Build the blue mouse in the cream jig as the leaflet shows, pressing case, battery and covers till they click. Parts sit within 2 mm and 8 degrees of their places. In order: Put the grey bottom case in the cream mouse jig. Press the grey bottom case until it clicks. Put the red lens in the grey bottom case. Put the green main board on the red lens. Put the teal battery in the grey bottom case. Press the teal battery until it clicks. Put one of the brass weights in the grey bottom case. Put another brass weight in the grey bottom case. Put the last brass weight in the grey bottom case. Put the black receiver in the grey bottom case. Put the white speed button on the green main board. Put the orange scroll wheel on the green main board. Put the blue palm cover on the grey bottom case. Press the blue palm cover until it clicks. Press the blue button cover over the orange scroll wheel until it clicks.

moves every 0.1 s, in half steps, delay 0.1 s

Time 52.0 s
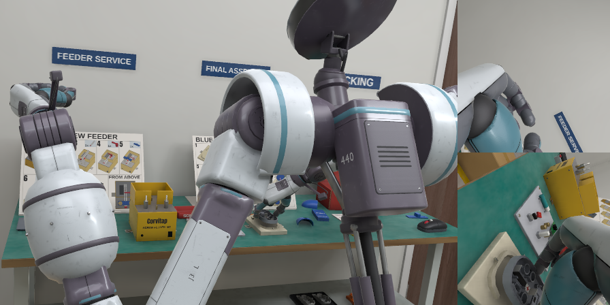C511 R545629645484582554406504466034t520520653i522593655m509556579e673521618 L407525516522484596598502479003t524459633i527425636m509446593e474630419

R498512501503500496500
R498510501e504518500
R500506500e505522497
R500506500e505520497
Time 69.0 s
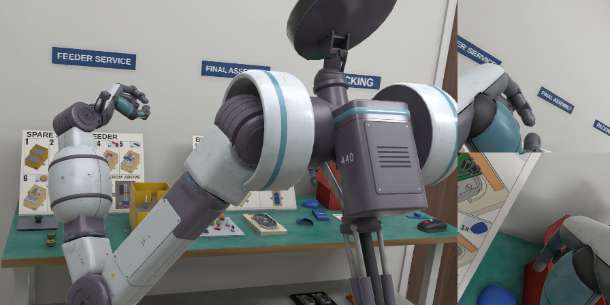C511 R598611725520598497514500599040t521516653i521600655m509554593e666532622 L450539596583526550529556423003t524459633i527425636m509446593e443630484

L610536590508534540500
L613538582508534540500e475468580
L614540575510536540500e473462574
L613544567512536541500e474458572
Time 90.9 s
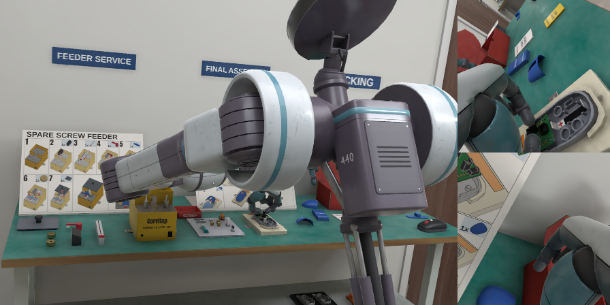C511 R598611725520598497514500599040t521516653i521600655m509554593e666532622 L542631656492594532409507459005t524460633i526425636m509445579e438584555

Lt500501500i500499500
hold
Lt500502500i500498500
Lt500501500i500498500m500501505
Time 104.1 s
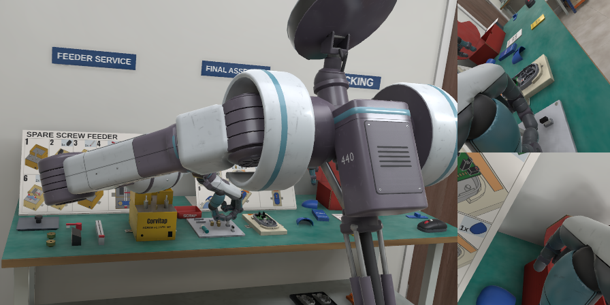C511 R598612725520598497514500599040t521516653i521600655m509554593e666532622 L509630625499598520411508455000t524451633i528435636m509446588e411577520

L442500490t500509501i498489500m500500504
L431500488497500499500t500509500i498489500m500500504
L436498490t500507500
L450500492
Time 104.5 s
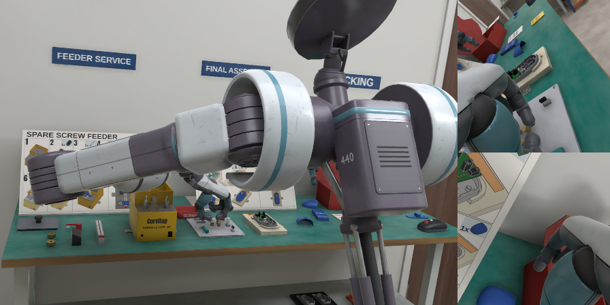C511 R598611725520598497514500599040t521516653i521600655m509554593e666532622 L496630623500598519411509455005t524460633i526423635m509446592e406574512

L471500494i500499500
L488500497
hold
hold
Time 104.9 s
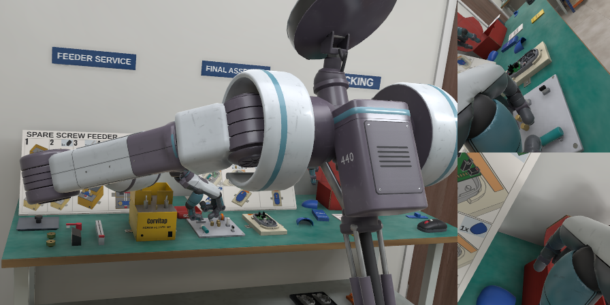C511 R598611725520598497514500599040t521516653i521600655m509554593e666532622 L492630622500598519411508455007t524462633i526422635m509446593e405574509

L502506499493500499500
L503514496487500495500
L505518496481500493500e506500517
L505520496481498491500
L503520496484498494500
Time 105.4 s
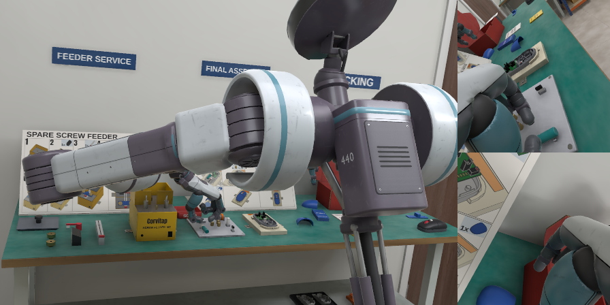C511 R598611725520598497514500599040t521516653i521600655m509554593e666532622 L492633621503600510412507454007t524462633i526422635m509446593e406574512

L500524496489500496500
L499520498
L500518500
L502512499
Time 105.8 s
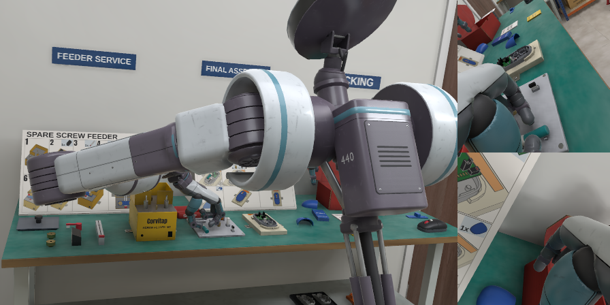C511 R598611725520598497514500599040t521516653i521600655m509554593e666532622 L493637620506600503412506453007t524462633i526422635m509446593e407576513

hold
hold
L500500500
Lt500497500i500502500
Lt500494500i500505500
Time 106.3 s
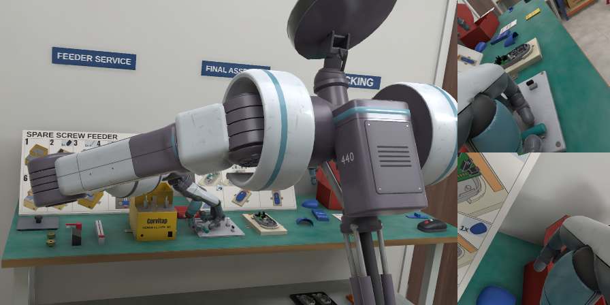C511 R598611725520598497514500599040t521516653i521600655m509554593e666532622 L493638620506600503412506453006t524461633i526423635m509446593e407576513

hold
Li501505500
Lt500498500i501505500
Lt500502499i500501499
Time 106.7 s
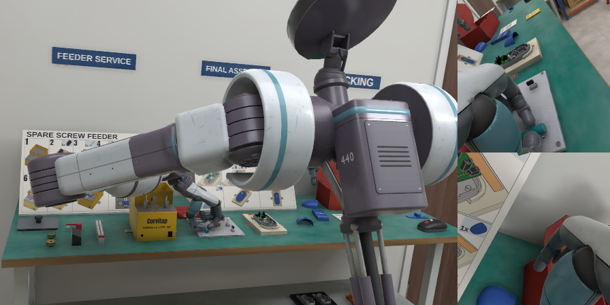C511 R598611725520598497514500599040t521516653i521600655m509554593e666532622 L493638620506600503412507453000t524457634i527428636m509446593e407576513

Lt500499498i500503498m500500498
Lt501495497i501505497m500501496
Lt501494497i501505497
L500496500t501493497i501506497m500500496
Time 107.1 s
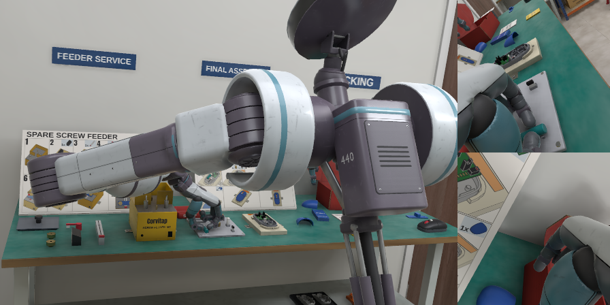C511 R598611725520598497514500599040t521516653i521600655m509554593e666532622 L493638620506600503412506453000t524457633i527428635m509446589e407576513

L500494500m500500496
L500490500m500500496
L500488500m500500496
L500490500m500500496
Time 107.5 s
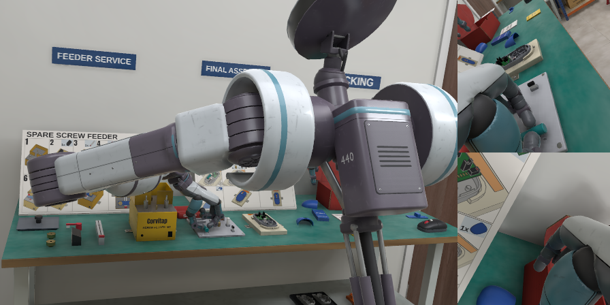C511 R598611725520598497514500599040t521516653i521600655m509554593e666532622 L493637620506600503412506453000t524457633i527428635m509446585e407576513

hold
Lm500500497
hold
L501496502m500499498
L506478504
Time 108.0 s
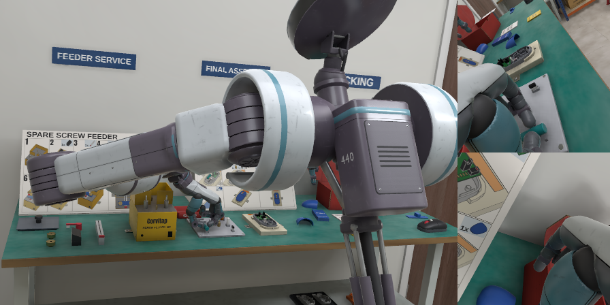C511 R598611725520598497514500599040t521516653i521600655m509554593e666532622 L493636620506600503412506453000t524457633i527428635m509446580e407575513

L517462508
L547466520m500499499e512492541
L579484532500502500500e528504564
L597496538e541514578
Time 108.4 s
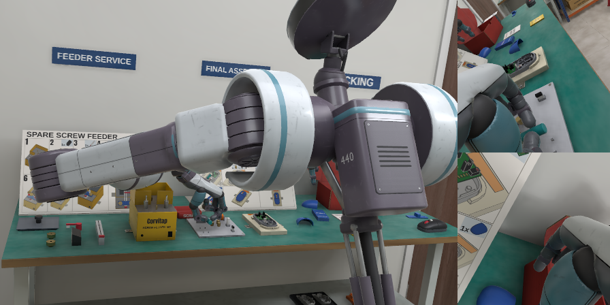C511 R598611725520598497514500599040t521516653i521600655m509554593e666532622 L499630622506600503412507453000t524457633i527428635m509445579e410575521

L601498541501502502500e545516578
L600500539503502501500e549516576
L600500539e553516575
L600498539503502501500e556514573
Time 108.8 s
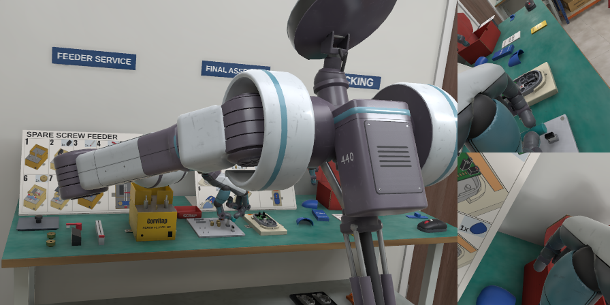C511 R598612725520598497514500599040t521516653i521600655m509554593e666532622 L520630631505600504411506455001t524457633i527428635m509444579e420578537

L598498540503502501500e561512573
L597500538e560512567
L589502536504502500500e558510559
L567506526e546510542
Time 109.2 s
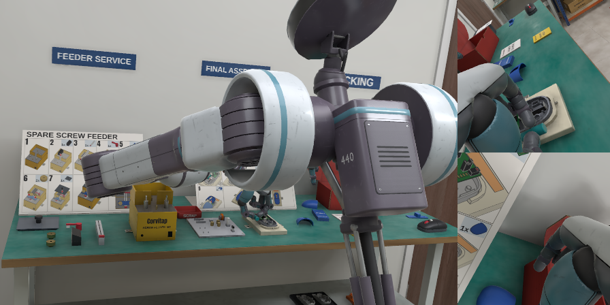C511 R598612725520598497514500599040t521516653i521600655m509554593e666532622 L540630639505600504410506456001t524457633i527428635m509444579e432580552

L543508515e530508526
L519510507
hold
hold
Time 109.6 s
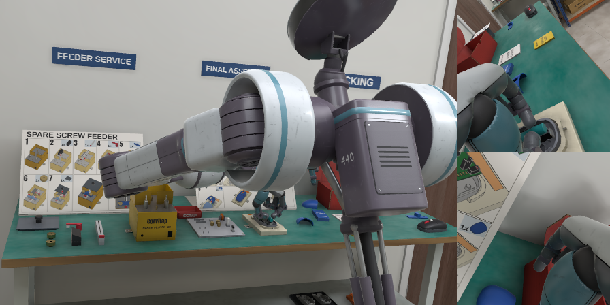C511 R598611725520598497514500599040t521516653i521600655m509554593e666532622 L548632642504600506410506457001t524457633i527428635m509444579e437581555

hold
L497504499497500499500
L496508497
L496510497497500499500
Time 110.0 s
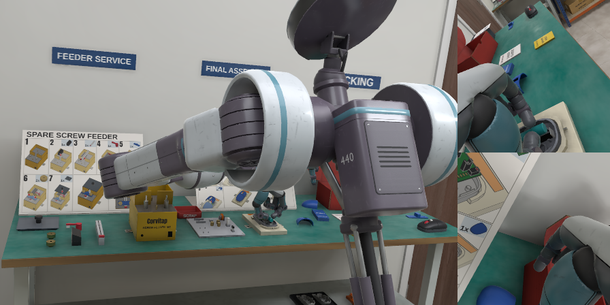C511 R598611725520598497514500599040t521516653i521600655m509554593e666532622 L547632642505600505410506457001t524457633i527428635m509444579e437582555

L499508498
L500506500
hold
hold
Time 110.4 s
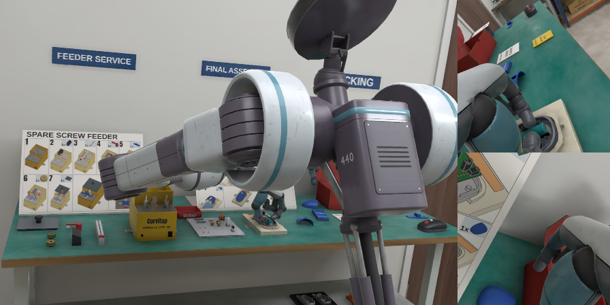C511 R598611725520598497514500599040t521516653i521600655m509554593e666532622 L547633642505600504410507457001t524457633i527428635m509444579e437582555

hold
L500504500
L500510500
L499514498
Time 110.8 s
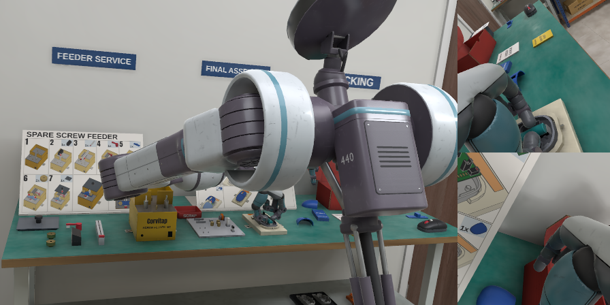C511 R598611725520598497514500599040t521516653i521600655m509554593e666532622 L547634642505600504410507457001t524457633i527428635m509444579e437583555

L499516498
L497520499
L498520501
L500522500
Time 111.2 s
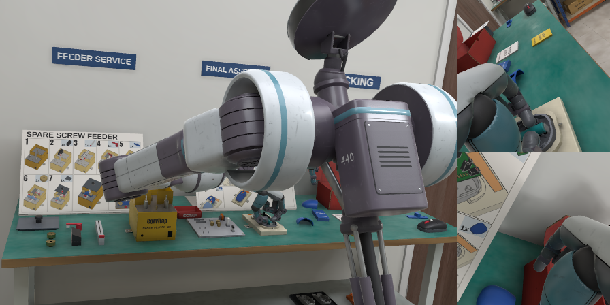C511 R598611725520598498514500599040t521516653i521600655m509554593e666532622 L547635642505600505410506457000t524456631i527427636m509444579e437583555

L500518500t501495500i501508496
L500512500
L500504500
L500502500
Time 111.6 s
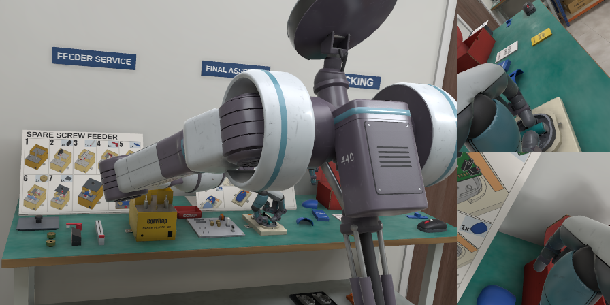C511 R598612725520598497514500599040t521516653i521600655m509554593e666532622 L547635642505600504410506457000t524456632i527427636m509444579e437583555

L500500500
L500500500t501494498
L500498500
hold
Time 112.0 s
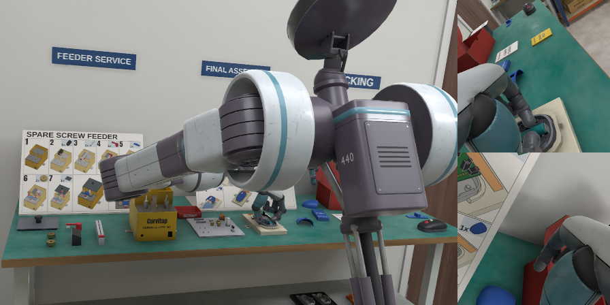C511 R598611725520598497514500599040t521516653i521600655m509554593e666532622 L547635642505600504410506457000t524457633i527428636m509444579e437583555

hold
Lt501497498i501504498
Lt500500499i500499500
Lt500501500
hold
Lt500502500i500498500m500500501
Li500498500m500501506
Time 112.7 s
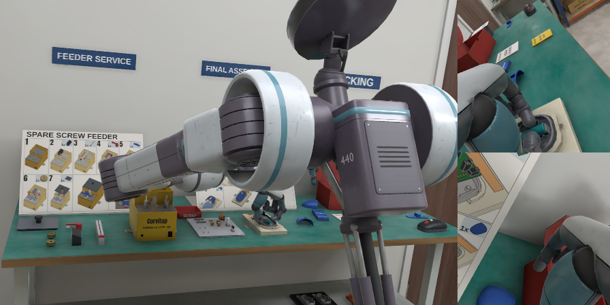C511 R598611725520598497514500599040t521516653i521600655m509554593e666532622 L547635642505600504410506457001t524457633i527427636m509444579e437583555

Lm500500507
L500498500m500500507
Lt500500501m500500507
L500496500m500501506
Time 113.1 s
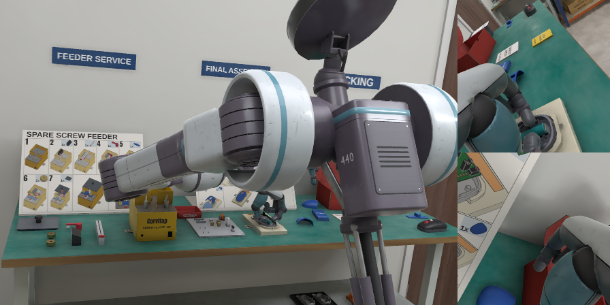C511 R598611725520598497514500599040t521516653i521600655m509554593e666532622 L547634642505600504410506457003t524459633i527425636m509445588e437583555

L500496500m500501505
hold
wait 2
Lt500496500i500504500
Lt500495500i500505500
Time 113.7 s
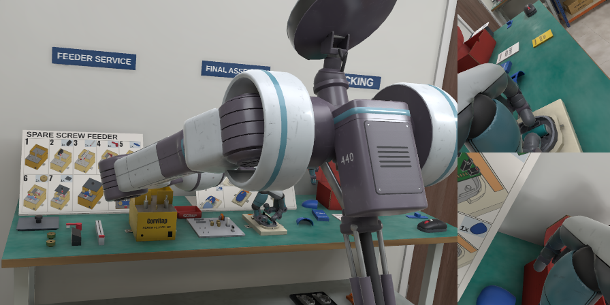C511 R598611725520598497514500599040t521516653i521600655m509554593e666532622 L547634642505600504410506457001t524458634i527426636m509446593e437583555

Lt500495500i500505500
Lt500500499i501505500
Li500501499
Lt501498498i501503498m500500499
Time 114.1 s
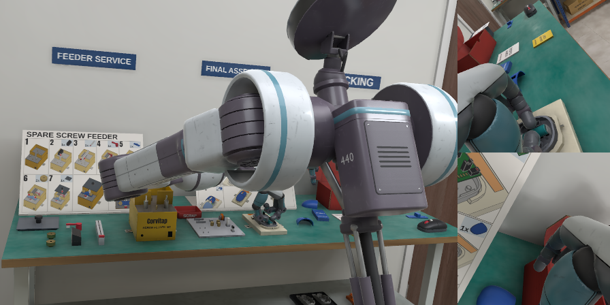C511 R598611725520598497514500599040t521516653i521600655m509554593e666532622 L547634642505600504410507457000t524455633i527430636m509446593e437583555

L497504499i501503498m500500497
L497508499t501497499m500500496
L499512498m500500496
L500514500i500503499m500500497
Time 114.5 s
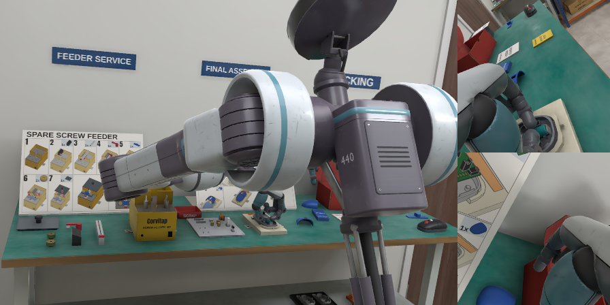C511 R598611725520598497514500599040t521516653i521600655m509554593e666532622 L547634642505600505410507457000t524454632i528431635m509446589e437583554

L500516500m500500497
L499520498t500498500
L497522499
hold
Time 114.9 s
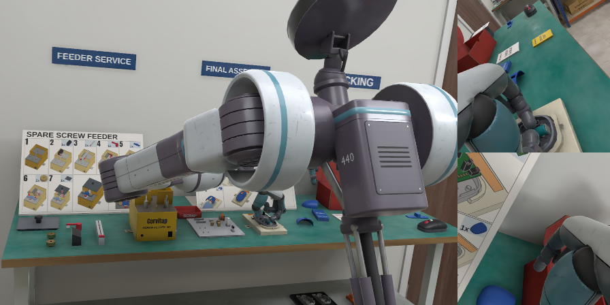C511 R598611725520598498514500599040t521516653i521600655m509554593e666532622 L547634642505600505410507457000t524455631i527430634m509446586e437583554

L497518499
L497510499
L500504500
L500498500
L500496500
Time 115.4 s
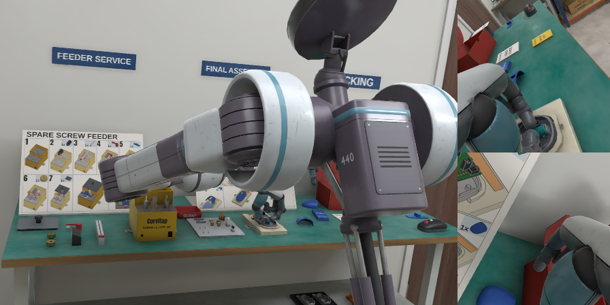C511 R598612725520598497514500599040t521516653i521600655m509554593e666532622 L547634642505600504410506457000t524454632i527431635m509446586e437583555

Lt500497499
Li500502499
Li500502499
Lt500498499i500503499m500499498
Lt501497499
Li501503499m500499497
R500500500
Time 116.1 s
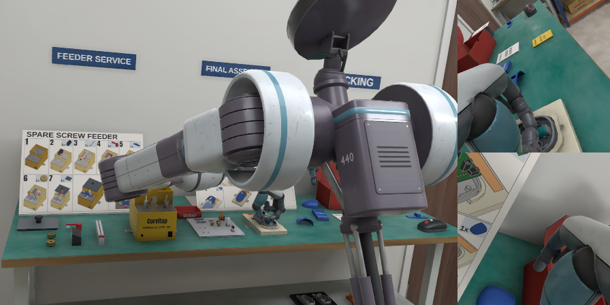C511 R598611725520598497514500599040t521516653i521600655m509554593e666532622 L547634642505600504410506457000t524451631i528435634m509445584e437583555

Lt500501500i500499500m500501502
L500498500t500505501i499493501m500500507
Lt499507502i498491502m500501509
Li499492501m499500507
Lt500503501
